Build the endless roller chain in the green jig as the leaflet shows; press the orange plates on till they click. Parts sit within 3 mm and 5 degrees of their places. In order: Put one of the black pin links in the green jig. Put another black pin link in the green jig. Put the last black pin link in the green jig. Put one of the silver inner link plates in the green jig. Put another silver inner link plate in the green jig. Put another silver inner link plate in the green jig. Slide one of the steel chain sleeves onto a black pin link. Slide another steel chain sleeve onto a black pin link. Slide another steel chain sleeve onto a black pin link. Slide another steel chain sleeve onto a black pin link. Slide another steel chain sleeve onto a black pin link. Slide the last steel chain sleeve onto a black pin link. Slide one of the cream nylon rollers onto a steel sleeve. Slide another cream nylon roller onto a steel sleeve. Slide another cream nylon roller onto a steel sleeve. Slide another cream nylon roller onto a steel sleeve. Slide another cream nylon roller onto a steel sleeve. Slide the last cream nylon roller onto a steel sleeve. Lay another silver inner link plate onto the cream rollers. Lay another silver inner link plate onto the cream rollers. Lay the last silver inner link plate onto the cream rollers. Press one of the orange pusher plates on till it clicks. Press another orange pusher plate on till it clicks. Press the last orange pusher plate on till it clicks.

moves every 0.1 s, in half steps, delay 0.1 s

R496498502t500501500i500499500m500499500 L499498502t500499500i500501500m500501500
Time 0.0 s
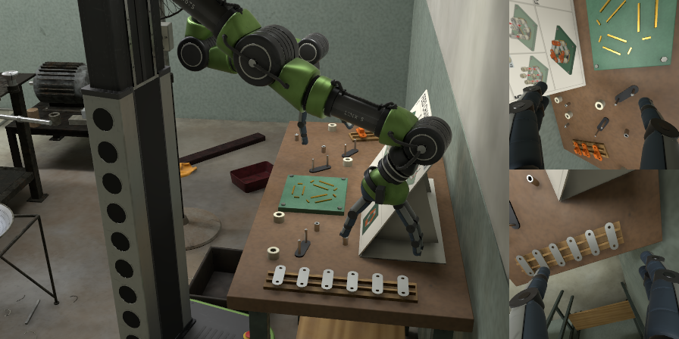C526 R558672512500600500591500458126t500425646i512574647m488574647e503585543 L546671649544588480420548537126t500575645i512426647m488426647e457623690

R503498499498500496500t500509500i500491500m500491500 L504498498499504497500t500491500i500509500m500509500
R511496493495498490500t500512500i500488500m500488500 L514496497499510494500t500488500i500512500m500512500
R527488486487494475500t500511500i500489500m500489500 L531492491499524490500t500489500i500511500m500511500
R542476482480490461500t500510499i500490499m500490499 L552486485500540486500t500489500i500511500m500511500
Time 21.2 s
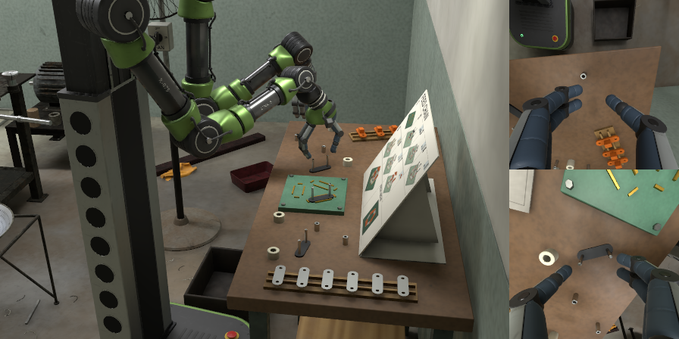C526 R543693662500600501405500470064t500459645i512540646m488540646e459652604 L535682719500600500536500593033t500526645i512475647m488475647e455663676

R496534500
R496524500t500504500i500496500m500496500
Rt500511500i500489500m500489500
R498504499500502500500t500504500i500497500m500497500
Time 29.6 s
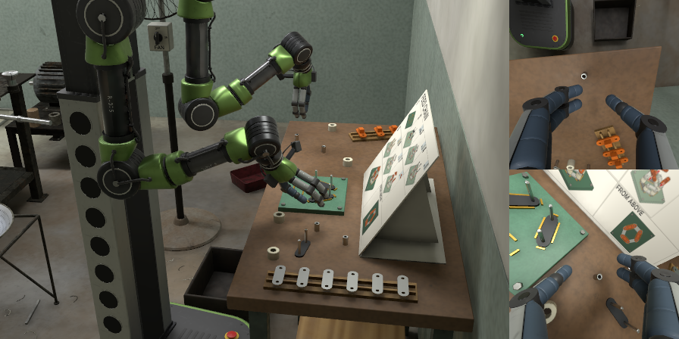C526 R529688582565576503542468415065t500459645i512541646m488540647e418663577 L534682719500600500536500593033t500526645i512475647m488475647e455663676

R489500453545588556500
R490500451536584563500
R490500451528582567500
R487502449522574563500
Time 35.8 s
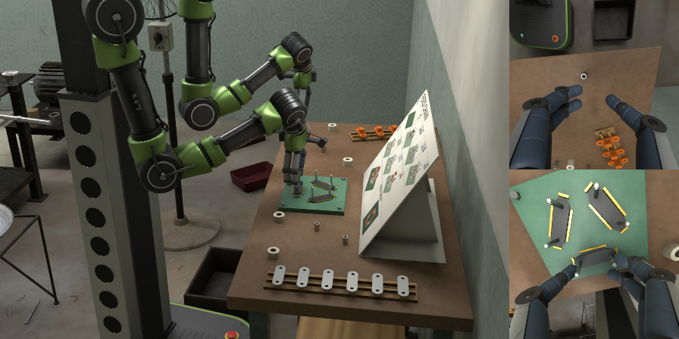C526 R523693623500600500465500406047t500467645i512536646m488527646e438662581 L535682719500600500536500593033t500526645i512475647m488475647e455663676

R500506500
R498508499
R498508499
R497508498
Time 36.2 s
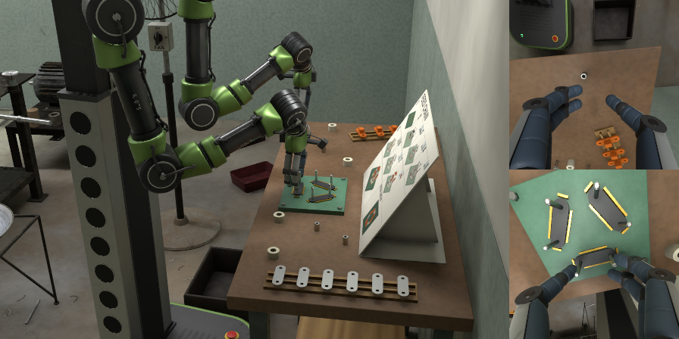C526 R523694623500600500464500407047t500467645i512536646m488527646e438662581 L535682719500600500536500593033t500526645i512475647m488475647e455663676

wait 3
Rt500504499i500493499
Rt500501500i500498500
Rt500499500i500501500m500501500
Rt500498500i500502500m500503500
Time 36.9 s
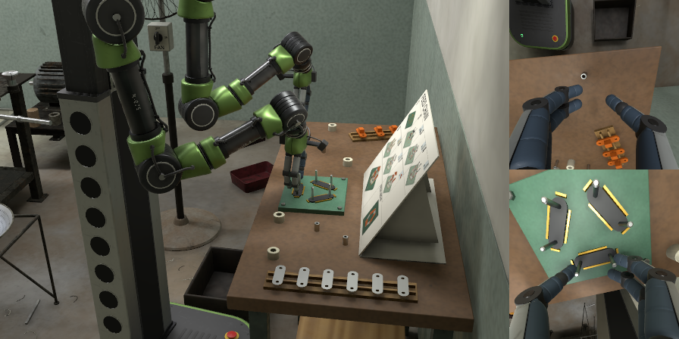C526 R523695623500600500464500407048t500466645i512536647m488527646e438662581 L535682719500600500536500593033t500526645i512475647m488475647e455663676

Rt500497500i500503500m500504500
R497496501t500496500i500504500m500505500
R497486501t500494500i500506500m500511500
R498474499t500495500i500503500
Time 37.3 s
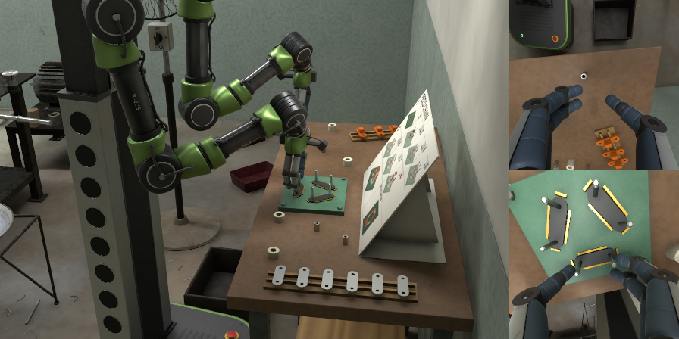C526 R523694623500600500464500407055t500463645i512539647m488531646e438662581 L535682719500600500536500593033t500526645i512475647m488475647e455663676

R496458491500502500500i500501500m500508501
R494448480500506500500t500498500i500499500
R490454449500514500500
R486470418500524500500t500504500i500496500m500495500
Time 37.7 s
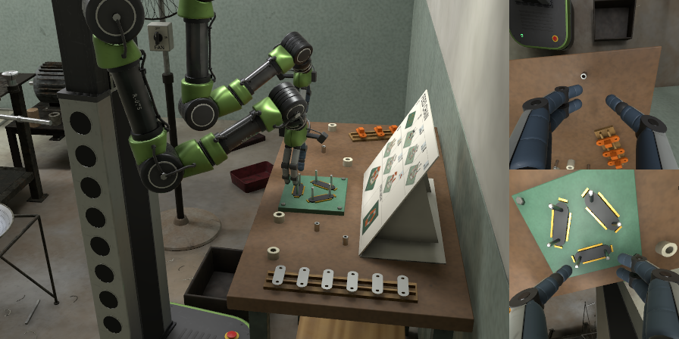C526 R523687621500600500463500407065t500459645i512541647m488540647e439662581 L535682719500600500536500593033t500526645i512475647m488475647e455663676

R479488390500532500500t500512500i500488500m500488500
R477500375500538500500t500512500i500488500m500488500
R474504368500542500500t500511500i500488500m500489500
R474506365500544500500t500502500i500498500m500498500
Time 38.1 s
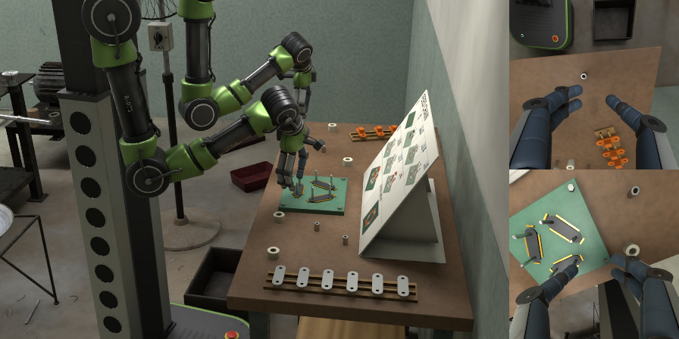C526 R519686600500600501443501418042t500471645i512530647m488529647e430663577 L534682719500600500536500593033t500526645i512475647m488475647e455663676

R475506366498546499500t500506499i500496499m500495499
R476508365497548501500t500501500i500499500m500499500
R476508365497548501500t500504499i500496499m500496499
R475508366497548501500t500500501i500497500m500499500
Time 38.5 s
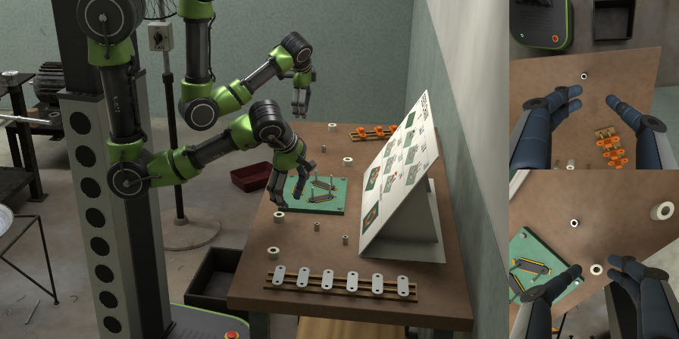C526 R516687576500600501423500437035t500474645i512527646m488526646e423663576 L534682719500600500536500593033t500526645i512475647m488475647e455663676

R475508366498548499500t500502500i500499500m500498500
R475508366497548501500t500505499i500497499m500496499
R476508365497548501500t500499500i500499500m500500501
R477506367497546501500t500498501
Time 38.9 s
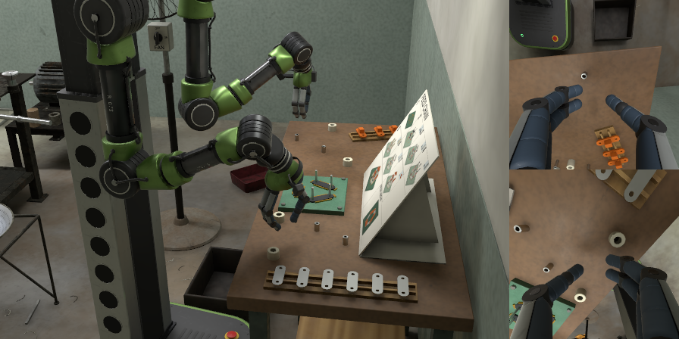C526 R511688554500600501408500461029t500477645i512524646m488523646e421663577 L534682719500600500536500593033t500526645i512475647m488475647e455663676

R478506370498542499500t500497501m500502501
R479506376498538499500i500500501
R481506391498532499500
R484504409497526501500
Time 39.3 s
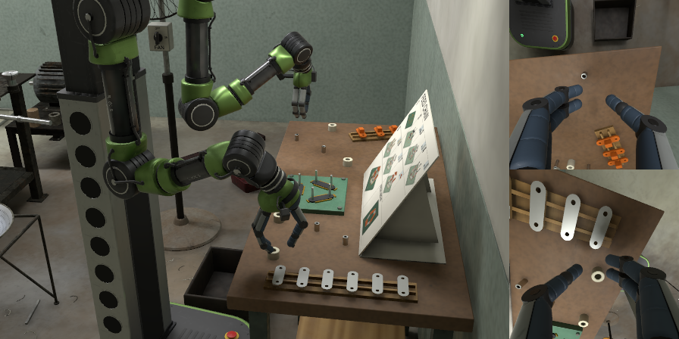C526 R508689532500600501401501484033t500474646i512524647m488525647e424663576 L535682719500600500536500593033t500526645i512475647m488475647e455663676

R488502436497518501500
R492502460499510502500
R497500479
R498500492500502500500
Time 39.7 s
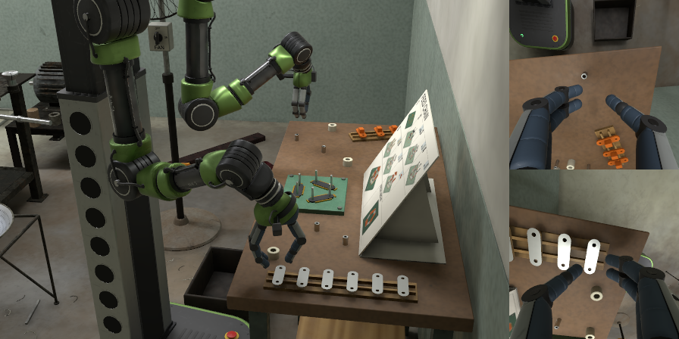C526 R507690524500600500400500492033t500474646i512524647m488525647e426663574 L534682719500600500536500593033t500526645i512475647m488475647e455663676

hold
hold
hold
R499510502
R499524502500498500500
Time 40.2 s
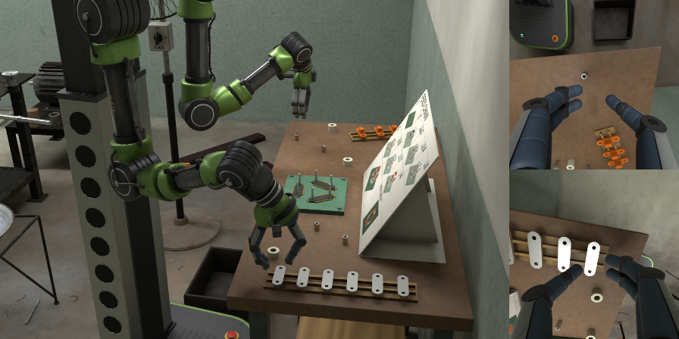C526 R507690523500600500400500493033t500474646i512524647m488525647e427663574 L534682719500600500536500593033t500526645i512475647m488475647e455663676

R500542500
R502550501498496499500
R500544500
R500532500t500504500i500495500m500495500
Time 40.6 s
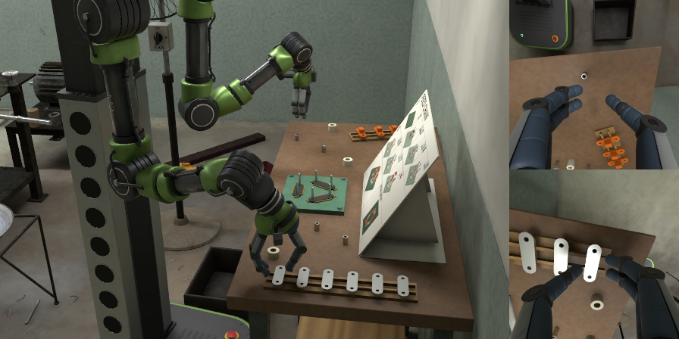C526 R507697523500600500400500491033t500474646i512524647m488525647e425663575 L534682719500600500536500593033t500526645i512475647m488475647e455663676

Rt500505500i500494500m500494500
R497506501500502500500t500505500i500494500m500494500
R497502501t500505500i500494500m500494500
Rt500501500i500497500m500494500
